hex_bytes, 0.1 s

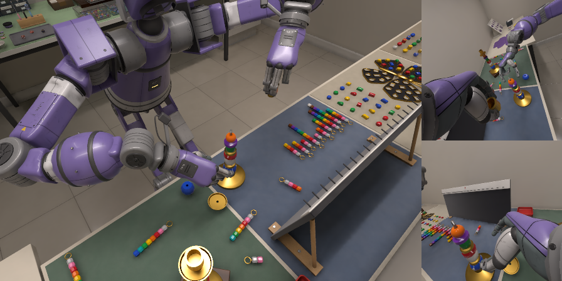R 4 538 402, 46 71 53, 76 0 -65, 41, tips 15 8 124, 15 85 125, 6 44 74, -10 41 66. L 144 380 532, 0 100 0, 36 0 93, 22, tips 15 -28 124, 23 -65 125, 7 -65 125, -11 -43 56. Base. Camera 666, -2 74 68, 100 3 0

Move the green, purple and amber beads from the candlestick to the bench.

8B87D97EB7F480B80694F800800800800800800800800800800800800800800800800800800EE4800800800800800800800800800800800800800800800
